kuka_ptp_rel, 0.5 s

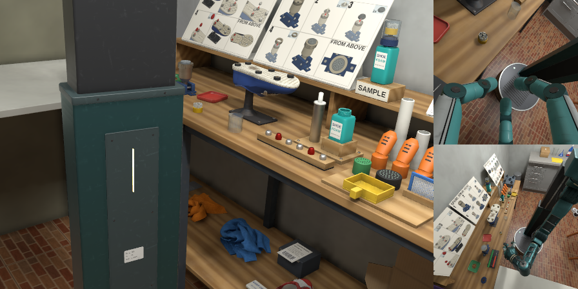R joints 15 33 75 -58 -103 -160, 415 -245 170, -65 -25 -72, -36 93 0, 29, tips 0 -23 153, 20 11 152, -20 11 152. Torso joints 741. Base. Camera -1037 319 504, 79 -48 -38, -50 -87 6

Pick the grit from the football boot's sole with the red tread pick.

PTP_REL {A1 0.06, A2 -0.29, A3 0.79, A4 -0.04, A5 -0.17, A6 -0.38}
GRIP(29.7)
SET_base({forward 134.3, left 0.1, turn_left 0.07})
